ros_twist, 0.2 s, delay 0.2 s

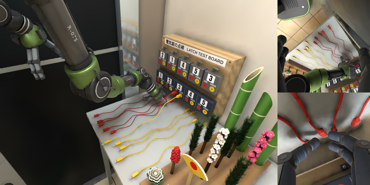R 485 -597 809, 49 -56 -67, 87 38 32, 15, tips 0 -16 144, 12 16 146, -12 15 146. L 309 -91 1113, 8 -21 -97, 96 -26 14, 126, tips 0 75 145, 12 -74 147, -12 -74 147. Base. Camera -282 -404 1370, 83 -4 -56, -5 -100 0

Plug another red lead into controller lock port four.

right_twist: {linear: {x: 0.000, y: 0.000, z: -0.005}, angular: {x: 0.00, y: 0.00, z: 0.00}}
right_gripper: {position: 0.011}
right_thumb: {thumb_x: 0.000, thumb_y: -0.004, thumb_z: 0.003}
right_index: {index_x: 0.000, index_y: -0.015, index_z: 0.000}
right_middle: {middle_x: 0.000, middle_y: -0.009, middle_z: -0.002}
left_twist: {linear: {x: 0.000, y: 0.000, z: 0.000}, angular: {x: 0.00, y: 0.00, z: 0.00}}
left_gripper: {position: 0.126}
left_thumb: {thumb_x: 0.000, thumb_y: 0.000, thumb_z: 0.000}
left_index: {index_x: 0.000, index_y: 0.000, index_z: 0.000}
left_middle: {middle_x: 0.000, middle_y: 0.000, middle_z: 0.000}
cmd_vel: {linear: {x: 0.000, y: 0.000}, angular: {z: 0.00}}
